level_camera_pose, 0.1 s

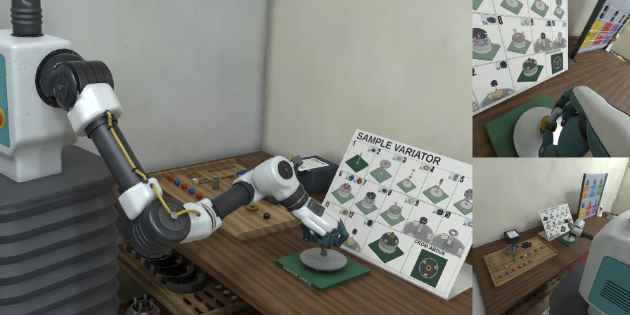R 235 697 1439, 14 95 27, 92 -3 -39, 14, tips 17 26 107, 18 65 109, 6 45 65, -10 42 58, -22 41 53. Base. Camera 761, 1 32 95, 100 -4 0
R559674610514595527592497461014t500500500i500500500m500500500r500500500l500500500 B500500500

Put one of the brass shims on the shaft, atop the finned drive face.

R559679610517593533592497461000t500502498i501495498
